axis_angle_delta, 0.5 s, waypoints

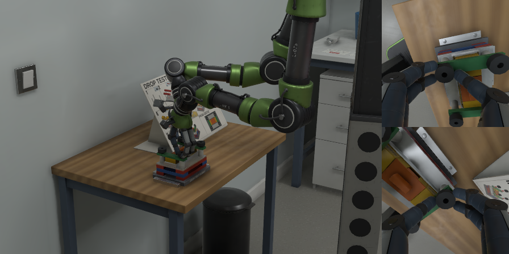R 504 -95 113, 3 -3 -100, 62 -79 4, 24, tips 0 -22 145, 12 20 147, -12 19 147. L 466 42 113, -3 1 -100, 83 -56 -3, 24, tips 0 21 145, 12 -20 146, -12 -20 146. Base. Camera -44 1783 848, 25 -91 -34, -96 -26 0

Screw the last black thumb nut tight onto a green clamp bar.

right position: 0.0 0.0 0.0; rotation: 0.02 0.23 -0.97 2.4; gripper: 0.6; thumb: 0.0 0.9 -0.3; index: 0.0 -0.9 -0.2; middle: 0.0 -0.8 -0.2
left position: 0.0 0.0 0.0; rotation: 0.09 -0.10 -0.99 1.9; gripper: 0.5; thumb: 0.0 -1.2 -0.4; index: 0.0 1.0 -0.3; middle: 0.0 0.9 -0.2
base: 0.0 0.0 0.0
